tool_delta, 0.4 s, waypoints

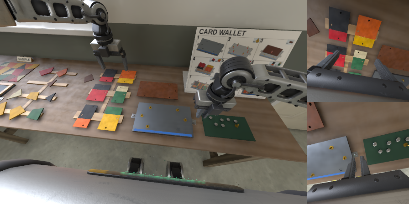R 197 368 203, -1 100 0, 99 1 -11, 15. L -192 310 439, 0 100 0, 99 0 -11, 106. Base. Head 5 54. Camera 434, 0 81 59, 100 0 0

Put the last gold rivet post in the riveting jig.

R498664506499500500500 L500500500 B500500500 E499500
